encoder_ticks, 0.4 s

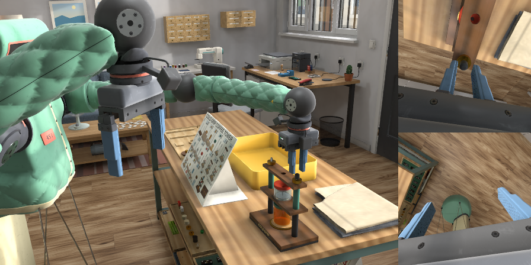R joints 147 81 -118 101 -76 116 -133, 587 -654 520, 0 0 -100, -43 -90 0, 110. L joints 95 -2 -91 49 -86 92 -18, 967 -178 265, 0 0 -100, 93 36 0, 25. Torso joints 648. Base. Camera 707 -1216 742, -3 95 -32, 100 2 -5
3720,2970,710,3197,1180,3372,531,110,3125,2029,1014,2602,1066,3092,1839,25,648,0,0,2048

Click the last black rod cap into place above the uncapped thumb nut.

3719,2970,710,3197,1181,3372,532,110,3140,2143,1022,2751,1075,3106,1899,31,648,0,0,2048
